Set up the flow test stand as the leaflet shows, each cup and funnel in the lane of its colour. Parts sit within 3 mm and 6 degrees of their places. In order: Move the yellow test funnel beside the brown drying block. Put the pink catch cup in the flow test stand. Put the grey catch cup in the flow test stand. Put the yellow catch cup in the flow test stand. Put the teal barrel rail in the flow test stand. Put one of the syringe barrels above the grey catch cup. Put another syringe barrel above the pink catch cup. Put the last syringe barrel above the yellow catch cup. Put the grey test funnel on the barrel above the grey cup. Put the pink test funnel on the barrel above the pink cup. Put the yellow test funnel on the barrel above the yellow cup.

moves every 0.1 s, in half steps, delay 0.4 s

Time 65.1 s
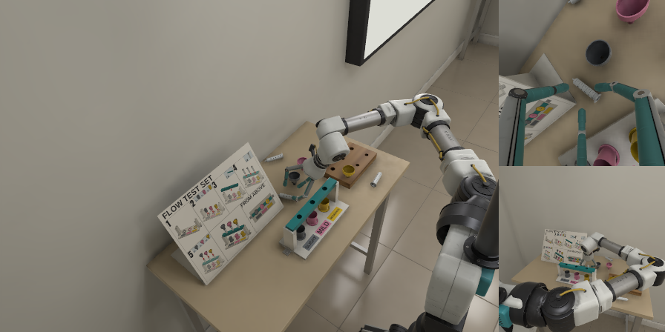C544 R512765489453586521578551465054t500467700i529517699m472517700e628700508

R497534497t500504500i496498500m503498500
R496538499t500503499m504498499
R494540501t500508498i490494498m511494497
R494538499t500501500i500499500m501499500
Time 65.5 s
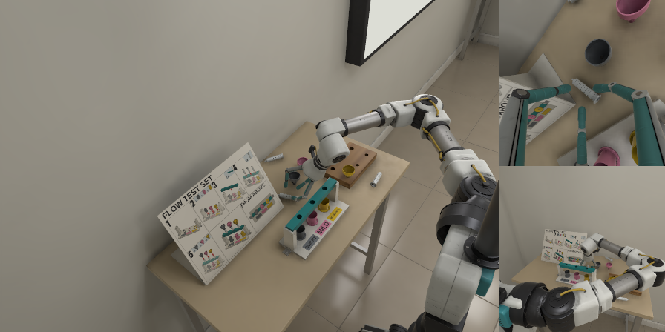C544 R512767490453586521578551465044t500471700i525515699m476514700e628701508

R496528499i501501501m497502501
R498516498i504502501
hold
hold
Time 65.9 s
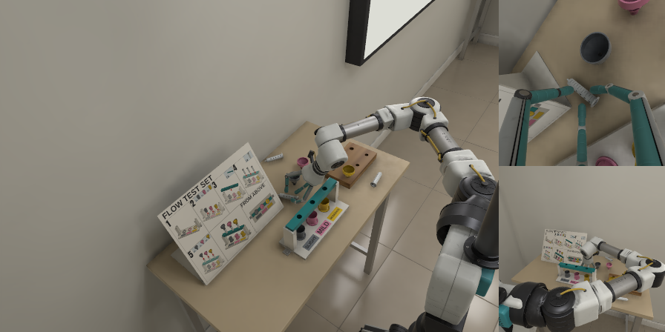C544 R511774490453586521578551465028t500478698i518511698m484509698e627704508

hold
Rt500502500i498499500m502499500
Rt500508500i493496500m507496500
Rt500512500i490494500m510494500
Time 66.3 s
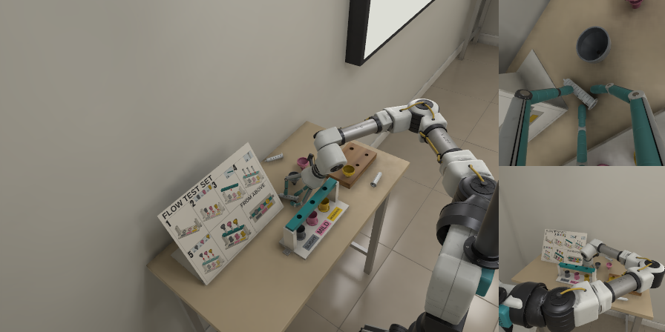C544 R511777490453586521578552465036t500476699i521512699m479512699e626705508

Rt500502500i498499500m502498500
Rt500501499i498499499m501499499
Ri498499498
Rt500507499i494496499m506497499
R500492498
R500488498i495497499
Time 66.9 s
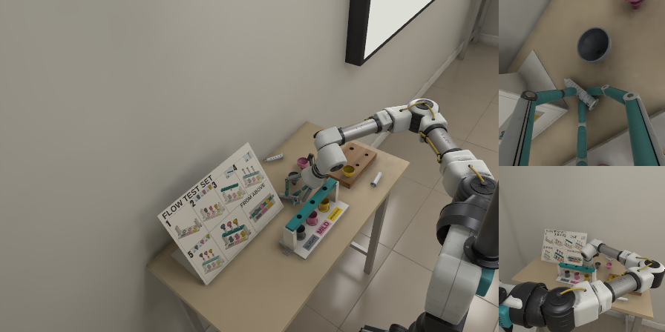C544 R511777490453586521578552465021t500482700i515509700m486508699e626705508

R500484498t500504499i494498498
R499476496m505497498e504488501
R501460496t500501500m506498498e508480502
R501438496t500501500i496499499m504499499
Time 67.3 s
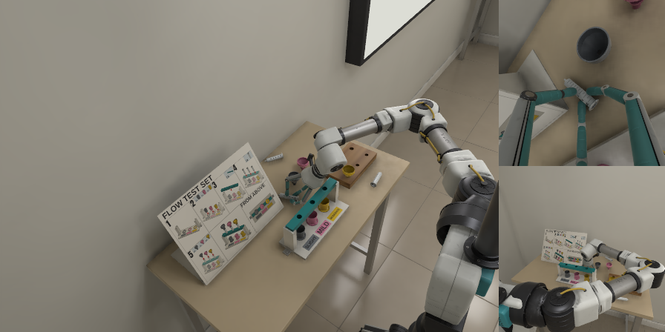C544 R511777490453586522578552465019t500484699i514507699m487507699e626705508

R500408498m504499499
R501384496
R501370496502498500500
R501370496502494498500
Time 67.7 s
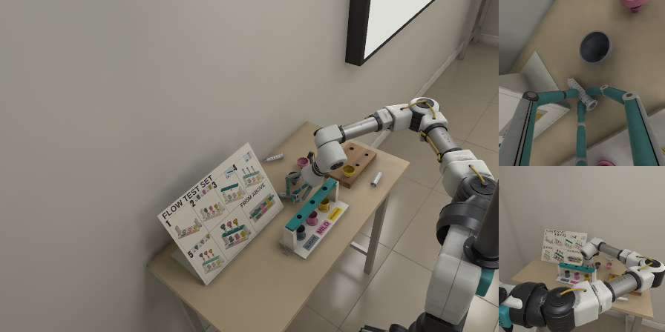C544 R511774490453586521578552465015t500487699i513507699m487506699e626703508

R501388496509484496500e501458496
R499406496518470492500
R499416494530452486500
R500414492537438482500
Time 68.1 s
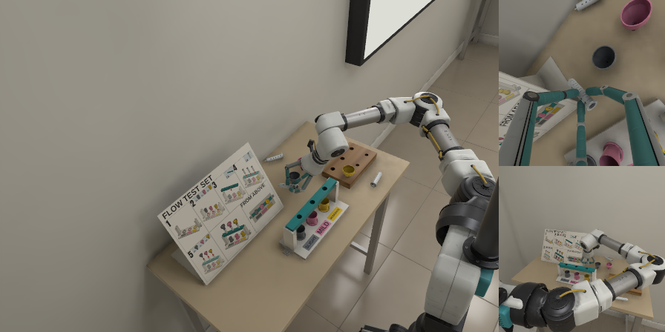C544 R511757490453585522578552465015t500487699i514507699m487506699e627698508

R501408486546424478500
R503410478551414475500
R502416466554408471500e484454490
R502426453556406470500
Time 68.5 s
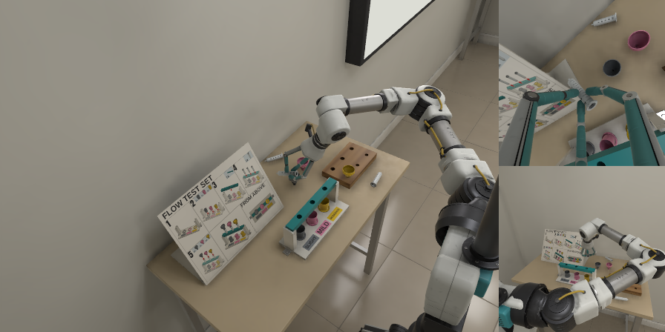C544 R511741490453585522584551481015t500487699i514507699m487506699e626691508

R503440441556404470500
R503458431554404469500
R504478425554404469500
R503492421554404469500
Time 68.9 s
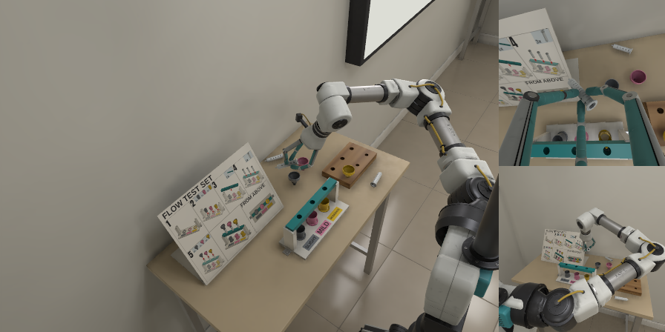C544 R511727488454586524587537533015t500487699i514507699m487506699e623684506

R504504419555404467500e466474486
R504512419553404467500
R504518419553406465500
R504524417551406464500
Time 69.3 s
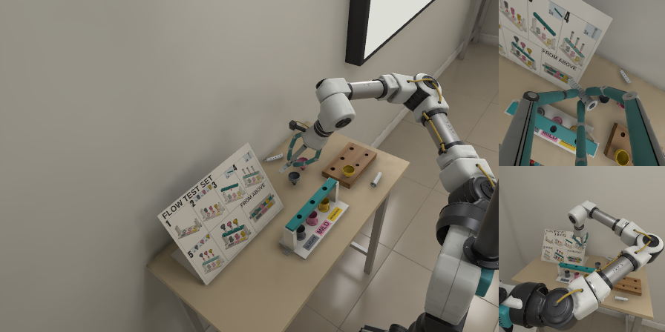C544 R511719478455586526559506581015t500487699i514507699m487506699e617677504

R505528413551406466500
R505532413549408466500
R506536417544418469500e451484479
R504540425537430473500e450486475
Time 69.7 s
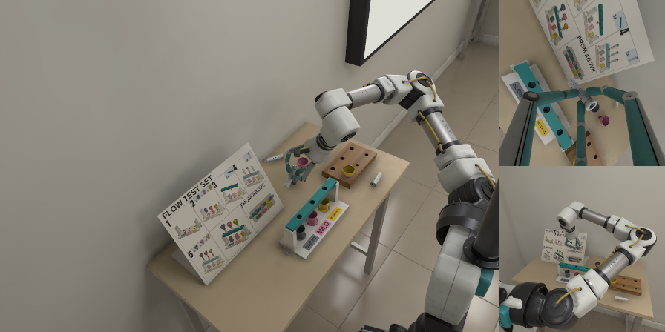C544 R512721465457586528507472596015t500487699i514507699m487506699e610673501

R502542445527446479500
R501540467520462486500
R503528486510478490500
R501514494505488495500
